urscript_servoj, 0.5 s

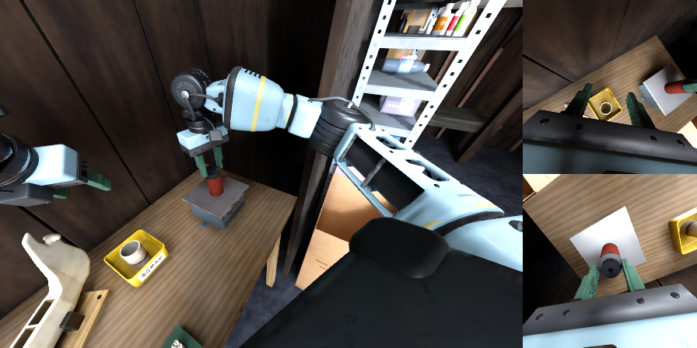R joints 119 25 -79 77 -89 102 -142, 582 -147 180, 0 1 -100, -24 97 1, 42. L joints 121 33 -75 106 -108 87 55, 570 105 247, 52 -15 -84, -28 -96 -1, 61. Torso joints 417. Base. Camera 179 -47 484, 64 -43 -64, -56 -83 0
servoj([2.0725, 0.4392, -1.3875, 1.3410, -1.5617, 1.7786, -2.4717]) # right
rq_move(158) # right
servoj([2.1096, 0.5802, -1.3134, 1.8416, -1.8879, 1.5262, 0.9538]) # left
rq_move(113) # left
set_torso([0.417])
set_base([0.000, 0.000, 0.0000])

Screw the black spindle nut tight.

servoj([2.0711, 0.4382, -1.3854, 1.3384, -1.5627, 1.7822, -2.6952]) # right
rq_move(255) # right
servoj([2.1100, 0.5787, -1.3137, 1.8407, -1.8882, 1.5267, 0.9542]) # left
